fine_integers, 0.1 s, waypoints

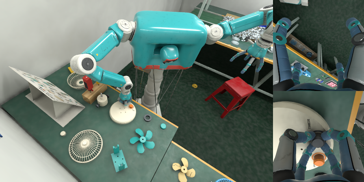R 232 -265 36, -1 -2 -100, -8 100 -2, 17, tips 0 -17 120, 16 0 119, 0 14 119, -15 0 119. L 261 398 427, -1 0 -100, -79 61 0, 124, tips 0 69 123, 69 0 124, 0 -69 124, -69 0 124. Base. Camera 815 -292 901, -62 11 -78, 8 99 8
23174,-26489,3567,1249,-31260,381,1738,0,-1707,11957,1564,0,11878,0,1371,11864,-1515,0,11900,26099,39845,42659,13798,-28132,-3,12434,0,6899,12328,6877,0,12367,0,-6875,12368,-6877,0,12367,0,0,0

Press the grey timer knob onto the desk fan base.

23212,-26479,3374,1222,-31236,369,287,0,643,10321,-1811,0,9103,0,-1857,9147,1845,0,9065,26290,39864,42677,13735,-28200,-52,12461,0,6839,12351,6914,0,12355,0,-6912,12356,-6914,0,12355,24,-5,0
